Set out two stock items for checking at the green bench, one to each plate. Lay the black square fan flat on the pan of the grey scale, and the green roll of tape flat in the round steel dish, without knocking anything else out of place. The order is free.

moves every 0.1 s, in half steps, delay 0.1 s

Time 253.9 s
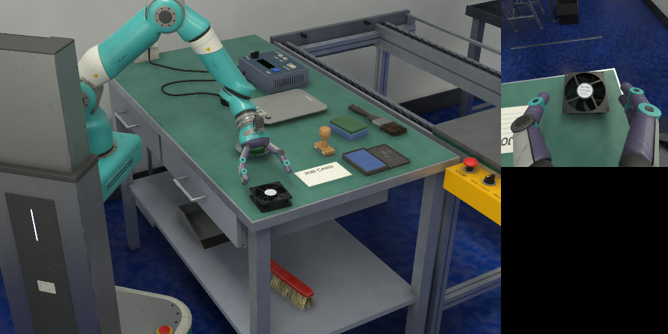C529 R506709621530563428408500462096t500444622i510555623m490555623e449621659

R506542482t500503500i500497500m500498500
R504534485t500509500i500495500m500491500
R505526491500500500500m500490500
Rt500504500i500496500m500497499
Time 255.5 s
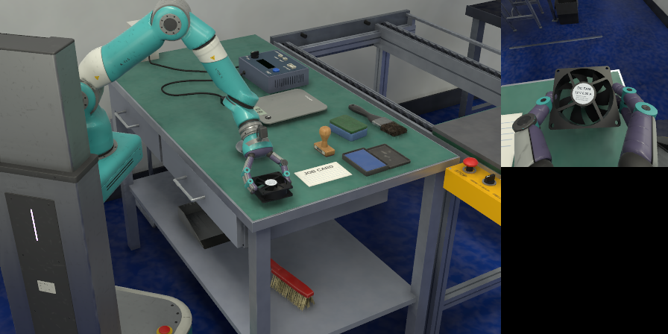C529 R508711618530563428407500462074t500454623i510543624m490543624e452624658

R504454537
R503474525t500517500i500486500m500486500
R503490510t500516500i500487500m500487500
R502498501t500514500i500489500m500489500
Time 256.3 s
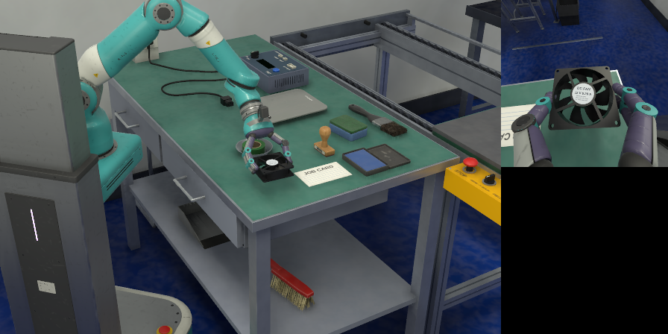C529 R509703625530563428408500462075t500454622i510543623m490543623e447619661

R511490570501478498500m500484499
R511490586501474498500
R513490600501468498500
R514490605501462498500
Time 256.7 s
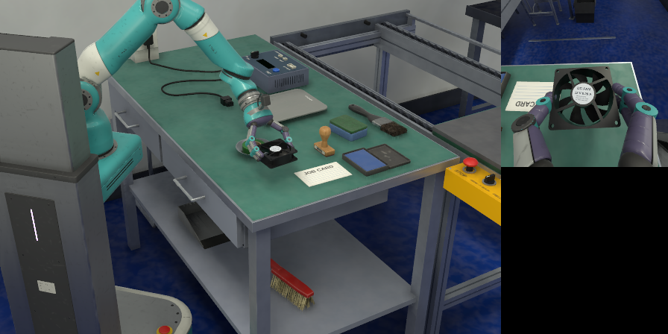C529 R511701640542563434415502447074t500454622i510543623m490543623e445617667

R513492602501460498500
R513494600503460500500
R511496596502462501500
R511498593500462500500
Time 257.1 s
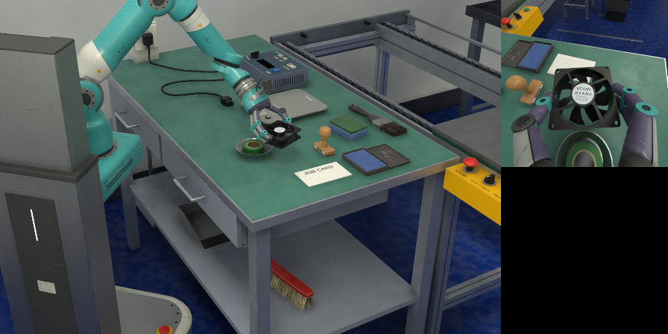C529 R514699662559563449433502426074t500454622i510543623m490543623e440615674

R512498591500460500500
R512498591500460500500
R512498591500460500500
R514502592500460500500
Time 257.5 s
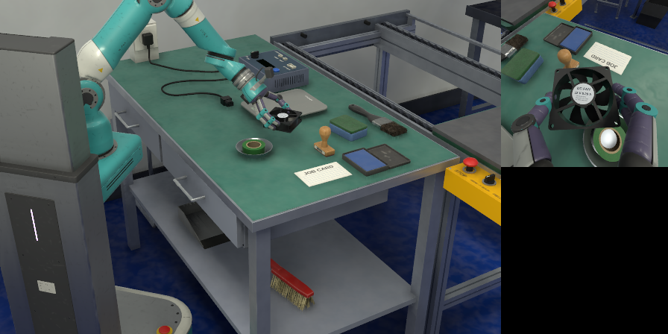C529 R517699682571563467457502410074t500454622i510543623m490543623e438615679

R514502592500460500500
R512504594500460500500
R513504597500460500500
R514506598500460500500
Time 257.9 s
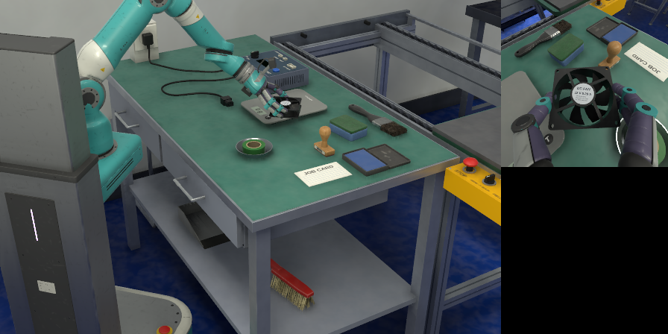C529 R520700702577563488484501401074t500454622i510543623m490543623e437616684

R513510602500460497500
R514512605500460497500
R512514604501464498500
R513518597501468498500
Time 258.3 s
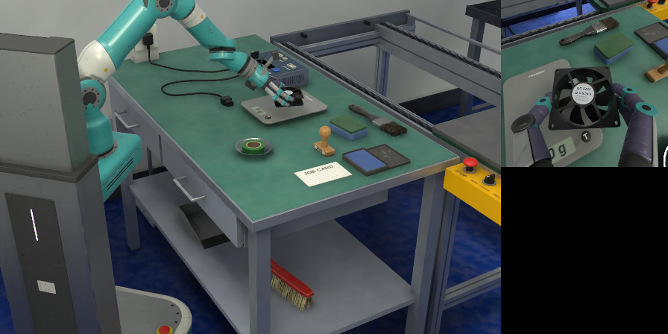C529 R523702724578562509512500401074t500454622i510543623m490543623e439621690

R510524584501472498500
R507528572501478498500
R505534552500484500500
R504538534499488502500
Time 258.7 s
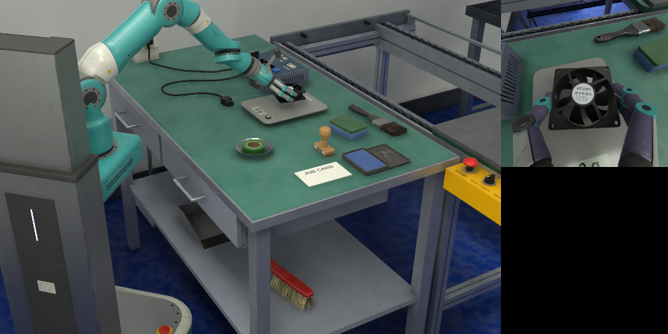C529 R524707741575561524530500404074t500454622i510543623m490543623e442629696

R503534515
R501526506500498503500t500515500i500488500m500488500
R500516500t500505500i500496500m500496500
R501506498500500500500t500499500i500501500m500501500
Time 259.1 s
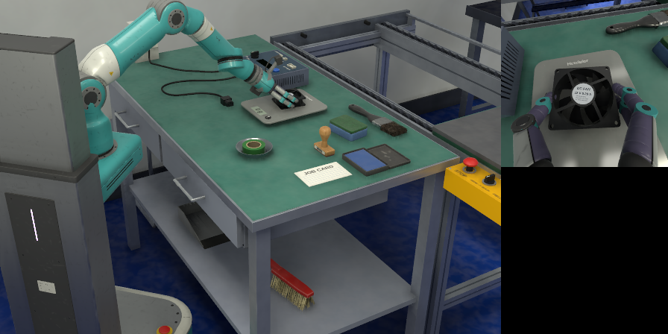C529 R524714744573563526533500406075t500453622i510543623m490543623e444635698

Rt500498500i500502500m500502500
R500500500t500497500i500503500m500503500
Rt500496500i500504500m500504500
Rt500494500i500507500m500507500
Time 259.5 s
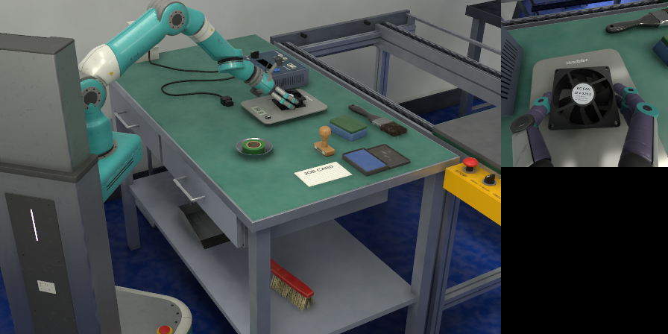C529 R525714744573563526533500406080t500450622i510545623m490545623e444635698

Rt500496500
Rt500499500
Ri500502500
hold
